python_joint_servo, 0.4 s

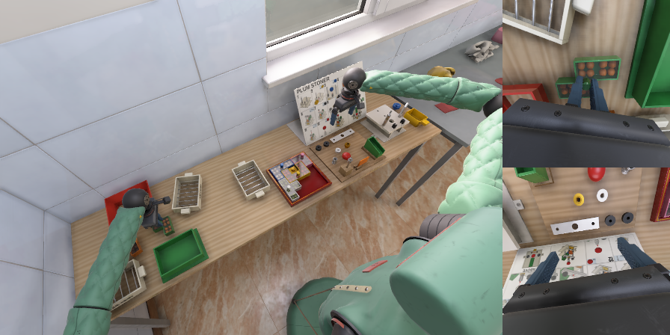R joints 119 76 -117 110 -83 89 -144, 671 -518 157, 0 0 -100, 5 100 0, 110. L joints 90 62 -96 98 -91 84 -78, 792 439 44, 0 0 -100, -91 41 0, 15. Torso joints 541. Base. Camera 216 272 958, 50 -28 -82, -58 -81 -8
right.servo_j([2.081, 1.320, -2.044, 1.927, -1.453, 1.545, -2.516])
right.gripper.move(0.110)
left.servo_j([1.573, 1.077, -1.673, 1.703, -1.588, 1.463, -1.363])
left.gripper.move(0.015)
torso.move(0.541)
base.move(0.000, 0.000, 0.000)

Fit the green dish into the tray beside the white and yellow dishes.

left.servo_j([1.584, 1.077, -1.665, 1.705, -1.579, 1.482, -1.365])
left.gripper.move(0.000)
